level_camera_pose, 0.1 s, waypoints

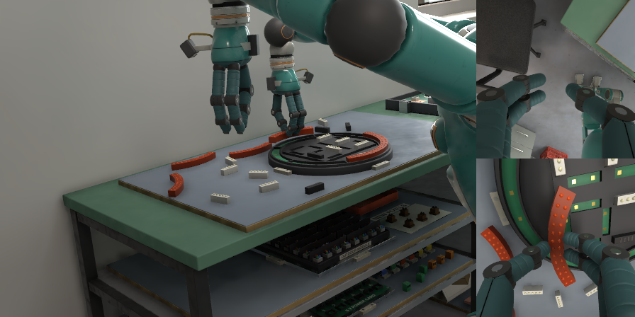R 89 378 1554, 2 100 -6, 53 -6 -84, 14, tips 0 -14 145, 12 16 147, -12 17 146. L -21 224 1002, -2 100 -5, 34 5 94, 24, tips 0 21 145, 12 -20 146, -12 -20 146. Base. Camera 463, -2 27 96, 100 9 0
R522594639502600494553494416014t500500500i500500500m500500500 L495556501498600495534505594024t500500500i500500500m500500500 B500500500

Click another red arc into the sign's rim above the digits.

R525597654503600495562494422000t500516493i500488495m500487495 B501500500
